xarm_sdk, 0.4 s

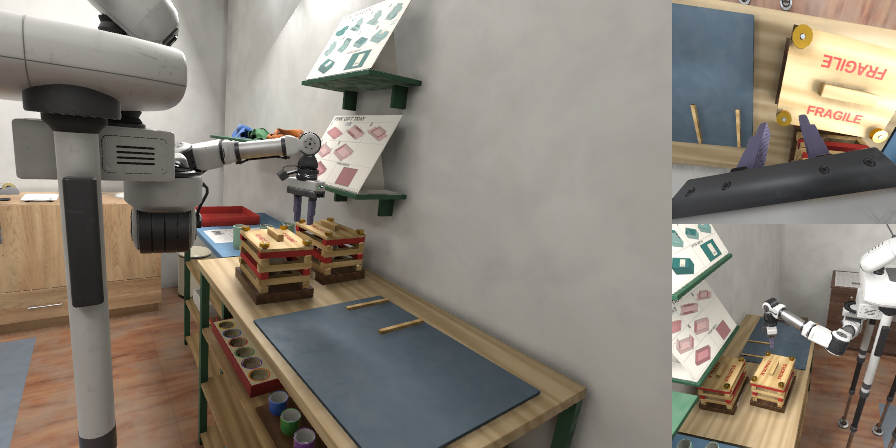R 661 212 254, 0 0 -100, -34 94 0, 41. Base. Camera 116 -753 490, 55 80 -21, 83 -55 9
arm.set_servo_cartesian([660.9, 212.1, 253.5, 179.9, 0.1, -160.3])
arm.set_gripper_position(319)
base.move(0.0, 0.0, 0.0)

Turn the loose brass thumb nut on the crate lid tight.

arm.set_servo_cartesian([631.0, 212.2, 274.3, 179.8, 0.0, -160.2])
arm.set_gripper_position(485)
base.move(-0.1, 0.1, 0.0)
